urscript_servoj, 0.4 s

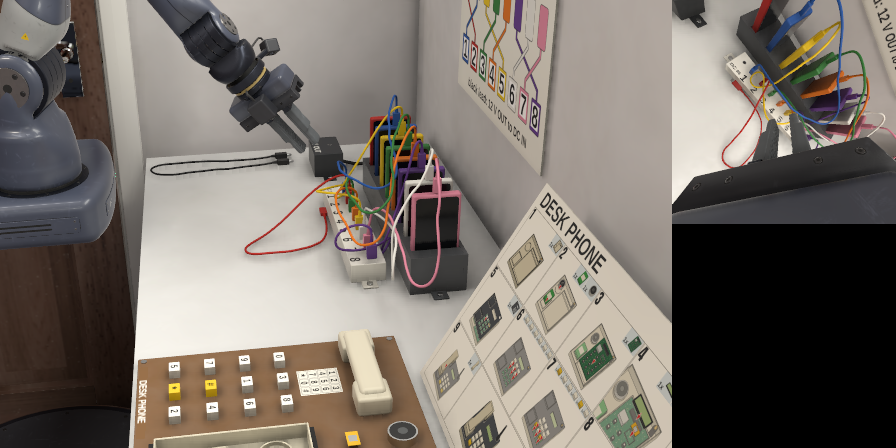R joints 13 23 118 -88 -7 9, 495 -71 976, 63 -2 -78, 72 -35 59, 18. Torso joints 532. Base. Camera 312 -1496 1535, 14 88 -44, 99 -17 -1
servoj([0.2218, 0.4098, 2.0639, -1.5403, -0.1163, 0.1554])
rq_move(212)
set_torso([0.532])
set_base([0.000, 0.000, 0.0000])

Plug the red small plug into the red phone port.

servoj([0.4918, 0.5385, 2.0046, -1.8398, -0.4879, 0.5533])
set_base([0.000, 0.000, 0.0002])
